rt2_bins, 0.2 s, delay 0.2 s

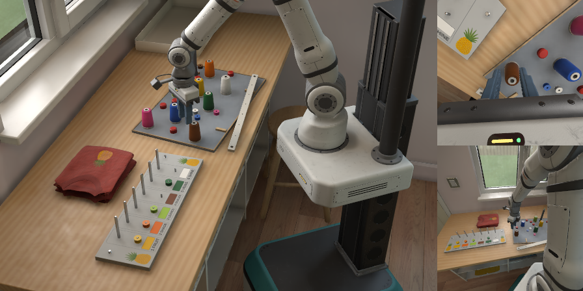R 435 -190 109, 1 0 -100, 23 -97 0, 31. Base. Camera 820 1350 1176, -24 -76 -60, -95 32 -2

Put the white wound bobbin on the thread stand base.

0 113 104 122 129 128 154 183 128 128 128
